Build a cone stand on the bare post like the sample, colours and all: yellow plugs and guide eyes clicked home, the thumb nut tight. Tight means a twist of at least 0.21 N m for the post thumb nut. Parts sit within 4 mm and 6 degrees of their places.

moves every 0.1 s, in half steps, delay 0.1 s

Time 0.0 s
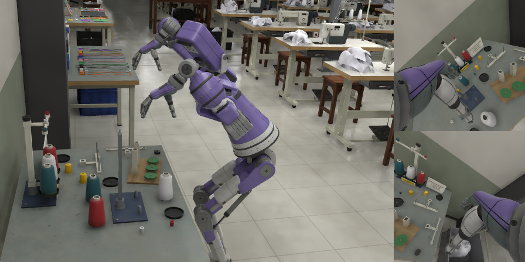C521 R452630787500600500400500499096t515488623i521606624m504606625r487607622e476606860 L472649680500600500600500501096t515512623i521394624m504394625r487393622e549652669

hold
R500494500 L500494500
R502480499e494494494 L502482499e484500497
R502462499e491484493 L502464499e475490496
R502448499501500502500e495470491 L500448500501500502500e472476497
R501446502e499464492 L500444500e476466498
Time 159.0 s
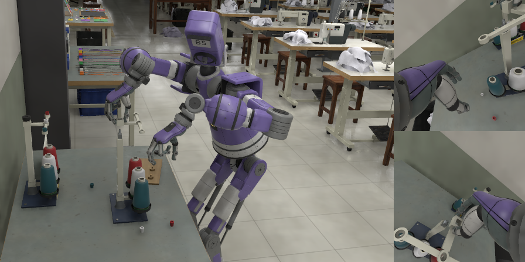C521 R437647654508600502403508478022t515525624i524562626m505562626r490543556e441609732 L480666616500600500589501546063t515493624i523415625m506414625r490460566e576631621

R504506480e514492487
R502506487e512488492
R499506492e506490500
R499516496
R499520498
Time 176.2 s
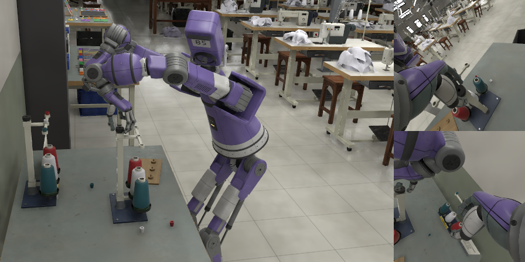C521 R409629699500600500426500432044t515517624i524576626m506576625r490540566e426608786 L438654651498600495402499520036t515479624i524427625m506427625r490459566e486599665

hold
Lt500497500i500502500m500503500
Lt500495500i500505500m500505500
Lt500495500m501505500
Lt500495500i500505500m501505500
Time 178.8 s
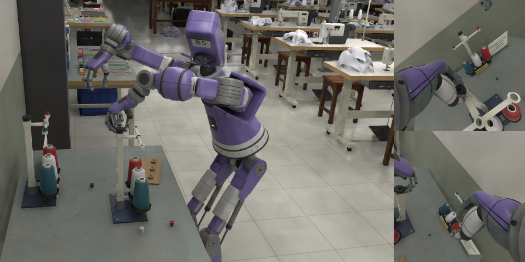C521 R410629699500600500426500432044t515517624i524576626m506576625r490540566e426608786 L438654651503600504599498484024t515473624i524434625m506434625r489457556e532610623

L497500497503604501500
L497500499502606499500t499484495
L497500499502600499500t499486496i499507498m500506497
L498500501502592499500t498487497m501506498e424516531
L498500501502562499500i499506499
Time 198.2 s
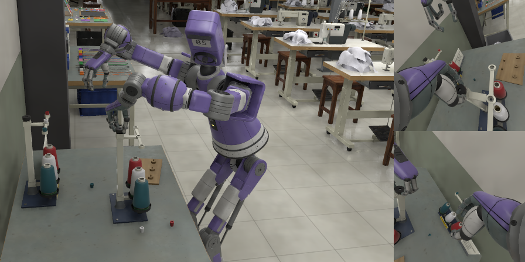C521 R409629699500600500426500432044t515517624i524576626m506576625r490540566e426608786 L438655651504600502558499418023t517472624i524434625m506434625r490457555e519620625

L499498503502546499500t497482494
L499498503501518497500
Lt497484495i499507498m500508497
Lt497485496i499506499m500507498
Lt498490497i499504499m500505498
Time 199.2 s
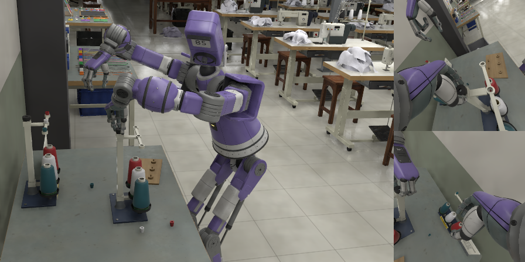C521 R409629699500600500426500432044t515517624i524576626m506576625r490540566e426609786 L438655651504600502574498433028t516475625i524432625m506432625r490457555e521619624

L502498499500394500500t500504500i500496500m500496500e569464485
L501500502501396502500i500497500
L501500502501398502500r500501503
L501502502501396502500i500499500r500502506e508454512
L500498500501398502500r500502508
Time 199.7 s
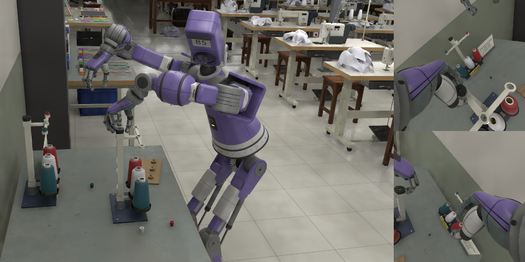C521 R409629699500600500426500432044t515517624i524576626m506576625r490540566e426608786 L438655651501600505600499509035t515479625i524429625m506428625r490458558e532609623

L500500500500396500500e466450529
L500500500500394500500r500500505
L500500500500394500500r500500503e432456547
L501500502499390498500
L501500502499390498500e416468563
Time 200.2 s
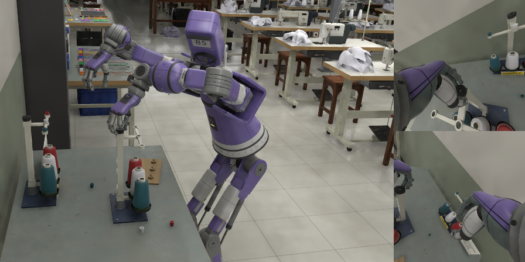C521 R410629699500600500426500432044t515517624i524576626m506576625r490540566e426608786 L438654651496600505552498585035t516479625i524428625m506428625r490460566e519598632

L501500502499392498500
L501500502497392499500
L501502502499394496500e421500565
L501502502501392496500e428496572
L499500503499394498500
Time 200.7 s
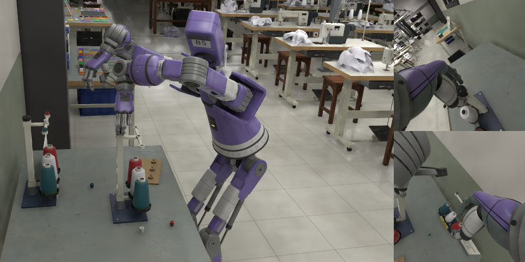C521 R409629699500600500426500432044t515517624i524576626m506576625r490540566e426608786 L438654651495600499461499592035t516479625i524428625m506428625r490460566e500595648

L499500503500392500500e441524554
L501502502500394500500e447522554
L501502502499402498500e458508563
L501500502499416498500e462502566
L498498501500448500500
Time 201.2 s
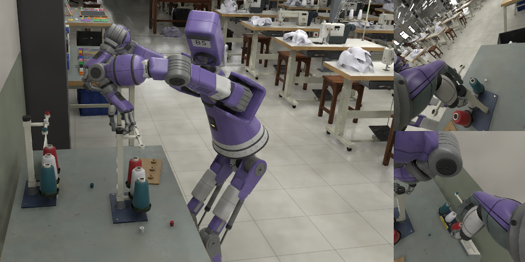C521 R409629699500600500426500432044t515517624i524576626m506576625r490540566e426608786 L438655651498600495404500529035t516479625i524428625m506428625r490460566e487599663

L498498501501480502500
hold
L500500500500500500500
L500500500
Lt499497500i500502500m500503500
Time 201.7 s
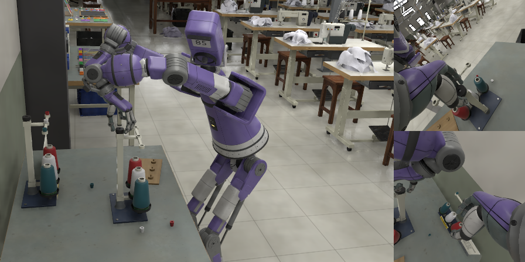C521 R410629699500600500426500432044t515517624i524576626m506576625r490540566e426608786 L438654651498600495402499520035t516479625i524428625m506428625r490460566e486600665

Lt499494500i500505500m500505500
Lm500505500
Lt500495500i500505500m500504500
Lt501493498i499502499m500503498
Lt502483495i499506498m500508497r500500497
L500500500500504500500t502477492i498509497m500510495
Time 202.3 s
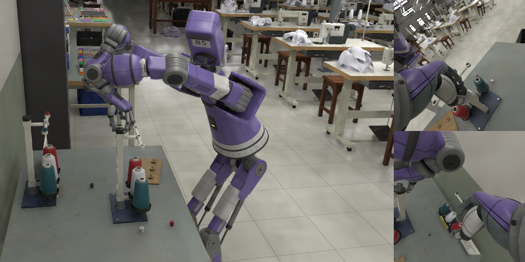C521 R409629699500600500426500432044t515517624i524576626m506576625r490540566e426608786 L438654651498600495402499520025t515474624i524433625m506433625r490460566e486599665

L502500499500538500500m500510496r500500497
L502500499500578500500t502479493i499510497m500510496r500500497
L504498499500602500500m500511496e550454461
L502500499500608500500t501479493r500500497e555468445
L501500497500610500500t500479493i498509498m500510497r500499497e562478434
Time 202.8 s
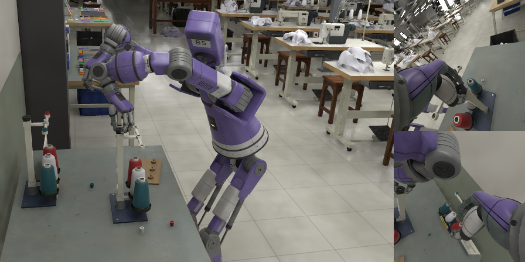C521 R409629699500600500426500432044t515517624i524576626m506576625r490540566e426608786 L438655651496600497433499574023t516472624i524434624m506434625r490459561e494592658

L501498497500608500500
L501498497500608500500t500481494i498508498m500509497r500499497e571494429
L499500498502608499500t499482494i499507498m500508497e571518418
L499500498503608501500t499484495m500507497r500499498
L499500498503606501500i499506498
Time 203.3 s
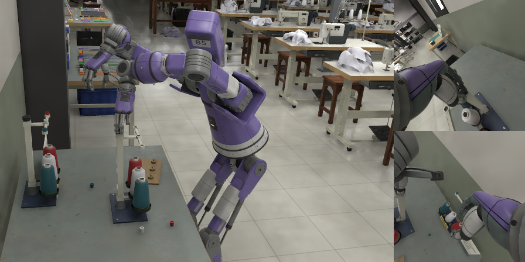C521 R409629699500600500427500432044t515517624i524576626m506576625r490540566e426608786 L438655651496600501513499599023t516472624i523434625m506434625r490458557e512592640

L499498498501606502500t499485496r500499499
L499500498500606500500t499484495
L499500498502610499500
L499500498502610499500t499482494i499508498m500508497e561550456
L499500498503604501500t500481494i499509498m500509497
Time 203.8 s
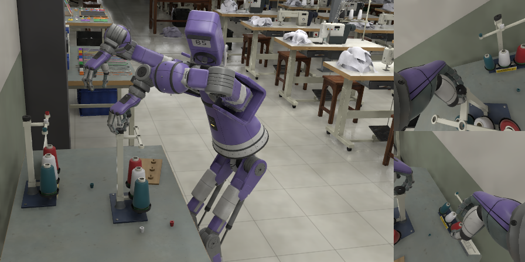C521 R409629699500600500426500432044t515517624i524576626m506576625r490540566e426608786 L438655651500600504589498546024t515472624i523433625m506433625r490457556e530603626

L499498498503598501500t500479493m500510496
L497498499503598501500
L497500499502598499500t499481494
L497498499502602499500
L498500501502604499500
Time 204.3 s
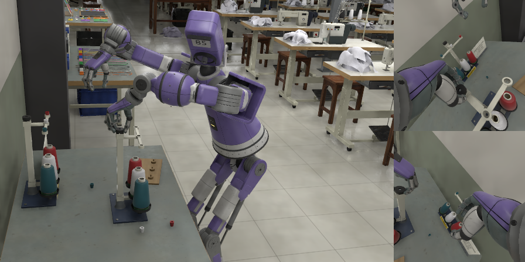C521 R410629699500600500426500432044t515517624i524576626m506576625r490540566e426608786 L438655651503600503592498461023t515472624i524434625m506433625r490457556e528615622

L498500501504600499500t499482495i499508498m500509497
L498498501504594499500t499483495
L498498501502568499500
L499498503502534499500t498484495i499507498m500508497
L501498502501510497500t498485495
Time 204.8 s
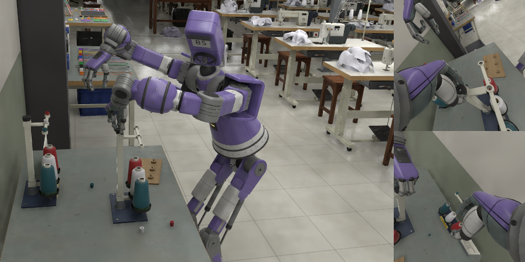C521 R409629699500600500426500432044t515517624i524576626m506576625r490540566e426608786 L438655651504600501542499409023t515472624i524434625m506433625r490457556e514621627

hold
L498498501499500498500t499486496m500507498
Lt499485496
Lt499484495m500508497
Rt500499500i500501500m500499500
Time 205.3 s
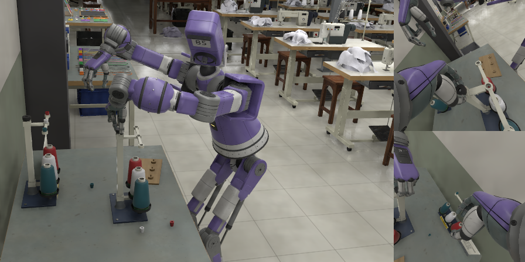C521 R410629699500600500426500432044t515517624i524576626m506576625r490540566e426608786 L438655651505600501540499408024t515472624i524434625m506433625r490457556e513621627

Rt500493501i498509501m499491497
Rt500483501i496519501m499475479
Rt500478500i494521499m500469459
Rt500479498i494517498m500478460
Rt500485498i495512497m501492471
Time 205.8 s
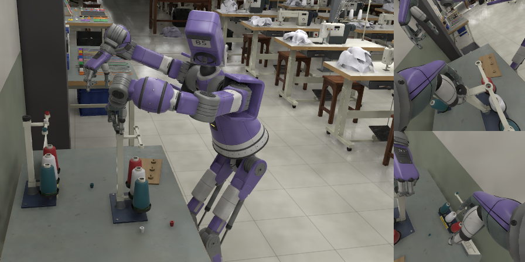C521 R410629699500600500426500432061t515496625i518599626m505545588r490540566e426608786 L438655651505600501540499408024t515472624i524434625m506433625r490457556e513621627

Rm501498490
Rm500500495
Rm500500497
hold
Rt500505501i500499500 Lt499485496m500507498
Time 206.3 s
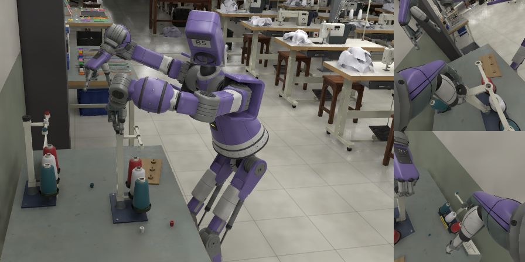C521 R410629699500600500426500432072t515488623i515605624m506543574r490540566e426608786 L438655651505600501540499408024t515472624i524434625m506433625r490457556e513621627

R506496506497500499500t500512502i500494502 L500498500500498500500t500493498i499503499m500503499
R516490516494504496500t500517501i500489501 L500498500500494500500t500501500i500499500m500499500
R536484530488510489500t500514500i500489500 L500500500500464500500t500501500i500499500e533490484
R557480542481518483500t500511500i500491500 L500500500500426500500t500502500i500498500m500499500
R573496538476522481500t500511500i500491500 L502500499500400500500t500501500i500498500m500498500
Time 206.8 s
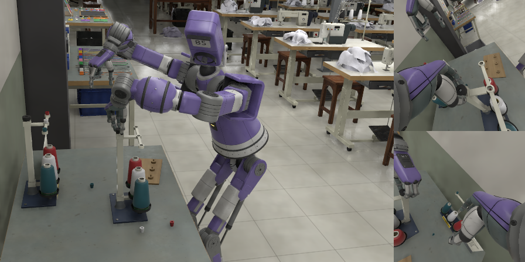C521 R418626705508599489421500439044t515508624i515590626m506543574r490540566e427609793 L438655651505600502568499427028t514475624i524432625m506432625r490457556e519619624

R579518526474522479500t500509500i500488500 L503498501500392500500t500503500i500497500m500496500e576466480
R573544504472522480500 L501498502501394502500m500497500
R566558488472522480500t500503500i500496500 L500500500501396502500t500503500r500501502
R557562470473520482500t500502500i500496500 L500502500501398502500i500499500m500499500r500501505
R551560459473520484500t500498500i500499500 L500500500500398500500t501501500i500499500r500501506
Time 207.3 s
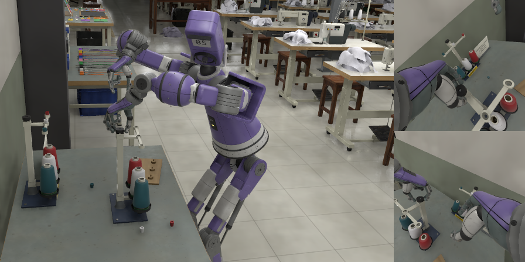C521 R435636703518592466411500454031t515516624i515579626m506543574r490540566e427615801 L438655651501600505600499502034t514478624i524429625m506428625r490458558e532610623

R546558450472522486500t501509499i501488498m500500499r500500499 L501500502500398500500r500501505e475448526
R544558444470522487500t500501500i500497500m500501500r500500501 L501500502500394500500r500501505
R543556436468522488500t501512498i501488498m500500498r500500499 L500498500500390500500r500501504
R538552434468522488500t499498501i499505501m500500501r500500501 L500500500500390500500r500501503e425460552
R531542443471520491500 L500502500499394498500
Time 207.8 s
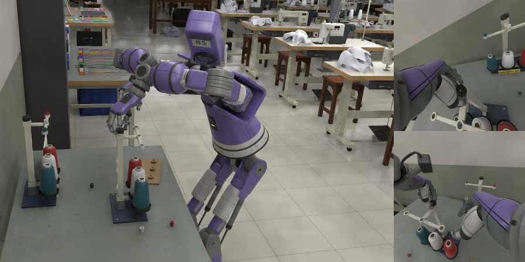C521 R446650687518578440404500471018t516523623i516569625m506543573r490540565e423625788 L438654651496600505559499581035t515478624i524428625m506428625r490460565e520598631

R522532459479514495500t499494501i499507501e493528449 L501500502499392498500r500500501
R511518477489508498500 L501500502499392498500
R505508490 L501500502499390498500i499499500e420498564
L501502504499400496500e430494567
L501502504499410498500e441494563
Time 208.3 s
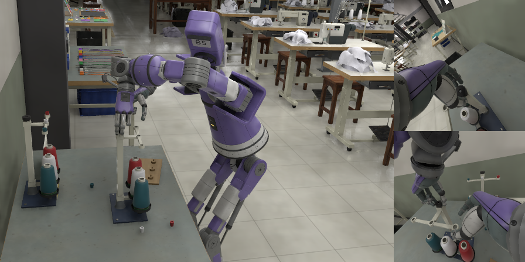C521 R449654681516571431402500478027t515517625i515576626m506543574r490540566e422628780 L438655651495600499462499593035t515478624i523428625m506428625r490460566e501595646

L501500504499434498500
L501500502500468500500
L500500500
hold
hold
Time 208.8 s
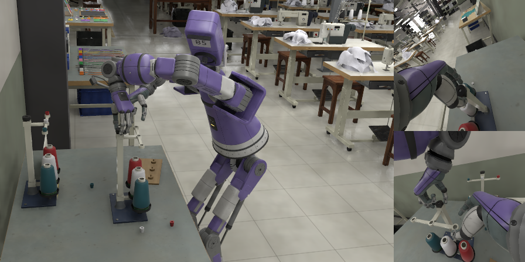C521 R449654681516571431402500478027t515517625i515576626m506543574r490540566e422629780 L438654651495600498443499582035t515478624i523427625m506428625r490460566e496596652

Lt500496500i500504500m500505500
hold
Lt500496500
Lt500497500i500504500m500503500
Lt500501500i500501500m501500500
Lt500492498i500503499m500504498r500500499
Lt501485496i500505498m500507497r500500497
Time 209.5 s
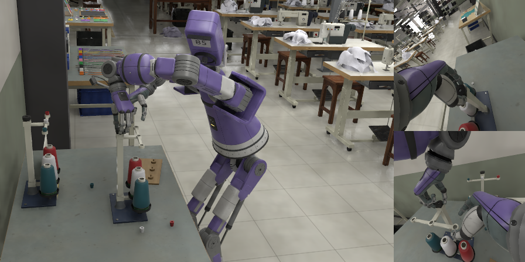C521 R449654681516571431402500478027t515517625i515576626m506543574r490540566e422629780 L438654651495600498443499582026t515474624i523433625m506433625r490460566e496596652

Lt501484496i499506499
L499500498500522500500t502483495i499507498m500508497r500500497
L499500498500566500500t502480494i499508498m499509497r500500497
L501500497500602500500i499509498e563478451
L501500497500616500500t502478492i499510497m500510496r500500497
L499500498500618500500t502475491i499511497m500511496r500500497e584496437
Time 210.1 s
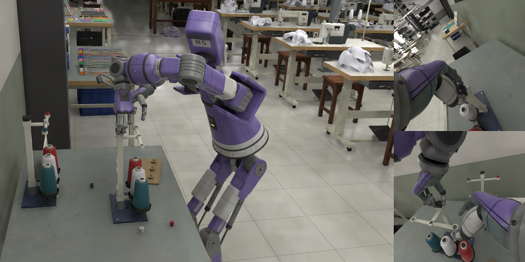C521 R449654681516571431402500478027t515517625i515576626m506543574r490540566e422628780 L438655651495600500489499599023t516472624i523434625m505435624r490460561e507593643

L499500498500614500500t502474491
L499498498500616500500t502475492r500499497
L499500498502618499500t502477492m500510496e586538436
R500500500 L497500499502616499500t501480493i499510497m500509496
L497500499501608502500t501482494i499508497m500508497r500499499
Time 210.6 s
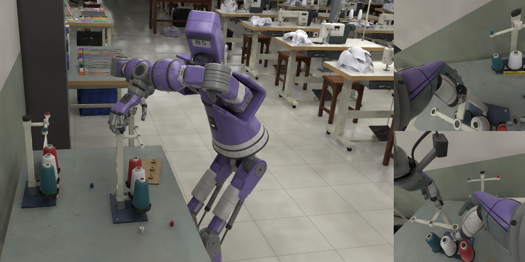C521 R449654681516571431402500478027t515517625i515576626m506543574r490540566e422628780 L438655651498600504579498562023t516472624i524434625m506435624r490459557e527600628

L498500501503606501500t501485496i499507498m500507498r500498499e541550467
L498500501503604501500t501486496i499506498m500506498
L498498501501602502500t501485496m500507498e495564480
L498500501501604502500i499507498e470574487
L498500501500608500500t501481494i499509498m500509497
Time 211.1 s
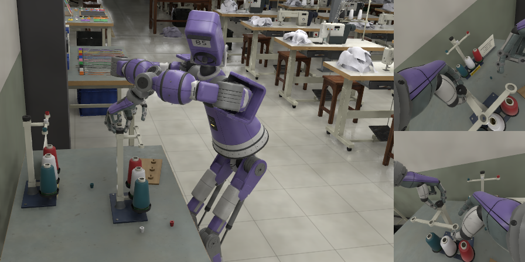C521 R449654681516571431402500478027t515517625i515576626m506543574r490540566e422629780 L438655651502600505597499475024t515472624i523433624m506434625r490457556e530615622

L498500501500602500500
L499500503500590500500t501479493i499511497m500511496
L501500502500560500500
hold
Lt501480494i499509498m500509497
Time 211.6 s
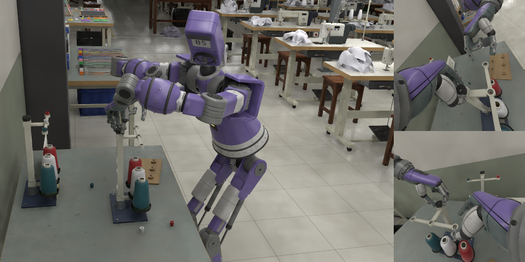C521 R449654681516571431402501478027t515517625i515576626m506543574r490540566e422629780 L438655651505600503557500418023t516472624i524434625m506435625r490457556e518621625

hold
R500502500t500503500i500497500 Lt500485496i499507499m500507498
R502512489t500506500i500494500 L501500502500498500500t500494499i499503499m500503499
R506526475 L500500500500490500500t500501500i500500499m500500499
R508534468498502501500t500505500i500494500 L500500500497456499500i500498500m500499500
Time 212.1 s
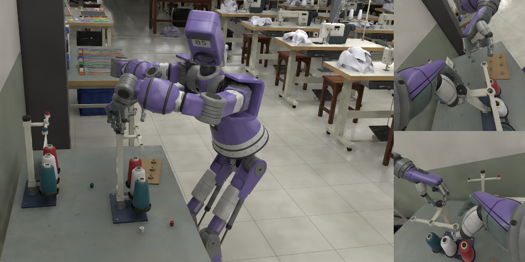C521 R450657678516571431402501478020t515523625i515571626m506543574r490540566e422630777 L438655651505600503561499421026t515474624i524433625m506434625r490457556e518621625

R508532468t500505500i500494500 L501500497497418499500t500501500i500498500m500498500e560478479
R507524477i500494500 L502500499500398500500t501501500i500497500m500497500
R506516485t500505500i500494500 L503498501501396502500t501503500i500496500m500496500
R502508493t500505500i500494500 L501500502501396502500e536456500
Rt500505500i500494500 L501500502501396502500i500499500
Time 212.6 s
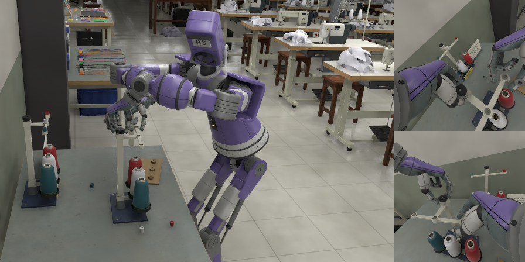C521 R451662673515570431402500479010t515529625i515563626m506543574r490540566e422634771 L438655651502600505599498487033t515477624i524429625m506430625r490457556e531614622

Rt500505500i501493500 L500500500501392502500m500498500r500502504
R500500500t500505500i501493500 L500498500500392500500i500500501r500503506e464456525
Rt500505500i501493500 L500498500500390500500i500499500r500503507
Rt500505500i501493499 L500500500500390500500i500499500r500501506e431454545
R498500501500498500500t500508497i501490496m500500499r500500499 L500500500497390499500r500500504
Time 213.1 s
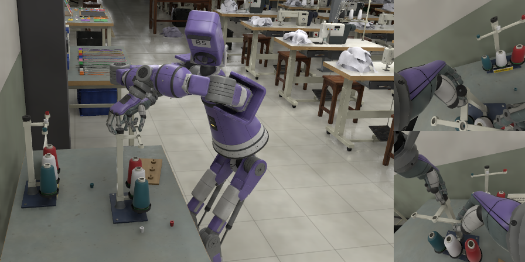C521 R451662673515570430402500479001t515534625i516556627m506543574r490540566e422634771 L438655651496600505568499573035t515478624i524428625m507428625r490460563e522603628

R498500501t502520492i504479490m500500497r500500497 L500500500499390498500r500500503
R496500501500496500500t503531485i506470483 L499500503499388498500e414482564
R497498503t504532485i507469483m500500497r500500497 L501502504499388498500e418484569
R497498503500498500500m500500497r500500497 L501500504499388496500e424476579
R500498500500498500500m500500497 L501500504499388498500e430482579
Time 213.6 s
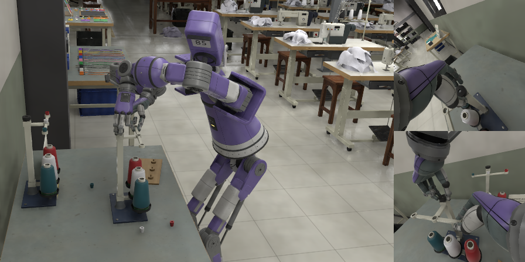C521 R450662674516570431403500477000t515536624i516554625m506543570r490540562e422634773 L438655651494600500477499597035t515478624i524428625m507428625r490460566e502597644

Rm500500497r500500497 L499498503499398498500
Rm500500497r500501497 L501500502499412498500e451516549
L501502502502440499500
Rm500500497r500501497 L501500502500474500500
L500500500500494500500
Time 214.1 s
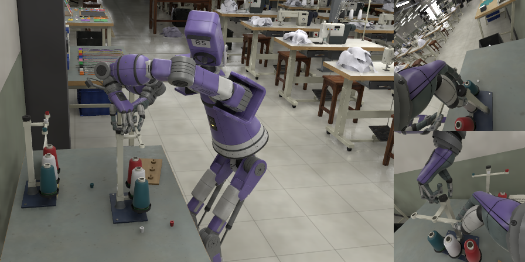C521 R450662674517570431403500476000t515536624i516554626m506544566r490541558e422634773 L438655651496600497423499564035t515478624i524428625m507428625r490460566e492599655

Rm500500497r500501498
L500500500
hold
Rm500501499r500501499 Lt500499500m500501500
Lt500494500i500506500m500506500
Lt500489500i500511500m500511500
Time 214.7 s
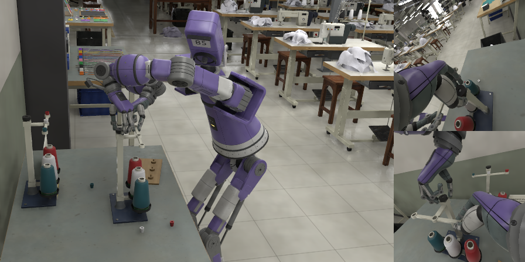C521 R450662673517570431403500476000t515536624i516554626m506545563r490543556e422634773 L438655651496600497423499564032t515477624i524429625m506430625r490460566e492599655

Lt500495499i500502500m500502499
Lt501486496i499503499m499504498r500499498
Lt502474491i498508497m499509495r500500497
Lt503470489i498512496m499513495
L502498499500528500500t502470489i498514496m500515495r500500497e514484493
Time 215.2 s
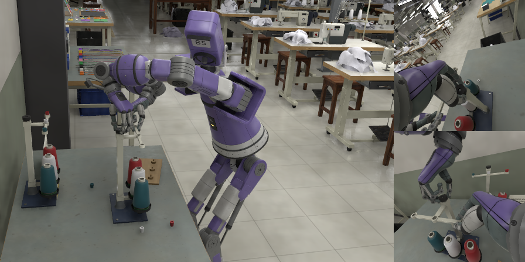C521 R450662674517570431403500476000t515536624i516554626m506545563r490543555e422634773 L437655651496600497423499564023t516471624i523434625m506433624r490460563e492599655

L503498497500566500500i498515496r500500497
L503498497500592500500t501472489i499514496
L501500497500600500500t501472489i499513496r500500497e561470456
L501500497500602500500t501469488m499514494
L501500497500602500500r500499497
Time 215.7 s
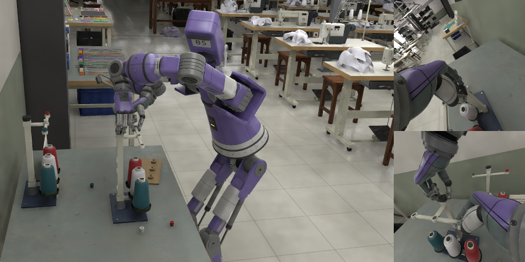C521 R450662674517570431403500476000t515536624i516554626m506545563r490543555e422634773 L438655651495600501494499600022t517472624i524435625m506435625r490460559e504592646

L501500497500602500500e575502440
L501500497500602500500r500499498
L499500498501602502500e579520441
L499500498501602502500t497469488m501512495r500499499
L499498498501594502500
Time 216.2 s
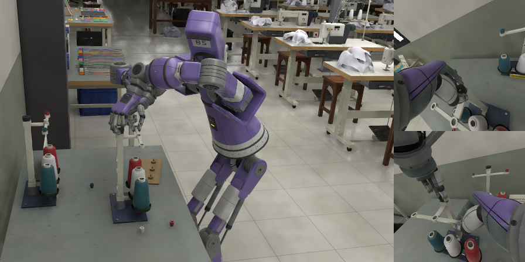C521 R450662673517570431403500476000t515536624i516554626m506545563r490543555e422634773 L438655651497600504573499568022t520472624i523434625m505436624r490458556e523596632

L497498499500584500500
L494498502501560502500t494470488i498516495m500510496r500499499e535522477
L494498502501528502500
hold
Lt492470488
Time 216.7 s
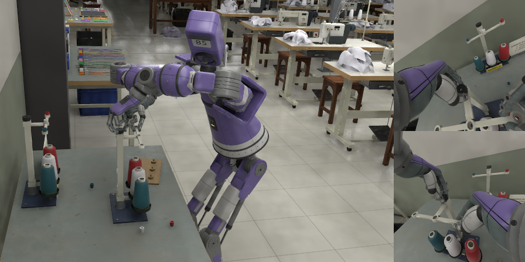C521 R450662673517570431403500476000t515535624i516554625m506545563r490543555e422634773 L438655650499600505591499541021t520472624i523433625m505437624r490457555e530601627

L497498503
hold
hold
L497498503500520500500t492470487i499516495
L495498504500540500500
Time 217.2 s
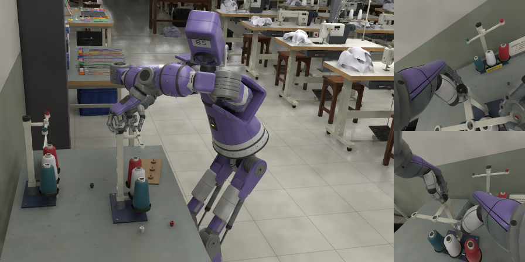C521 R450662673517570431403500476000t515535624i516554625m506545563r490543555e422634773 L438655650499600505593499537021t519471624i523433625m505437624r490457555e531601626

L497498503502550499500t491470487
L497498503502546499500
L495498504501532502500
hold
L498498505
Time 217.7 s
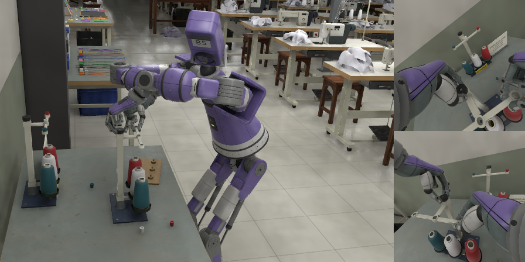C521 R450662673517570431403500476000t515535624i516554625m506545563r490543555e422634773 L438655650500600505600500508021t518471624i523433625m505438624r490457555e533606624

Lt491470487m501508496
hold
hold
L496498506502520499500
L496498506501540497500
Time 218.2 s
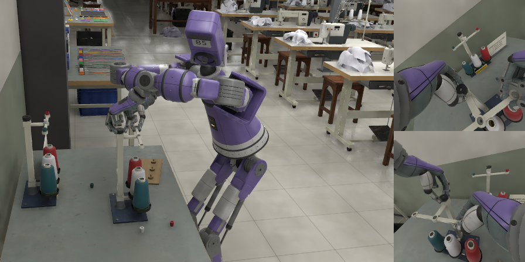C521 R450662673517570431403500476000t515535624i516554625m506545563r490543555e422634773 L438655650500600505600499504021t516471624i523433625m506437624r490457555e533607623

L498498505500550500500
L498498507500548500500e489516498
L498498507502534499500
L498498507502516499500t492471488
hold
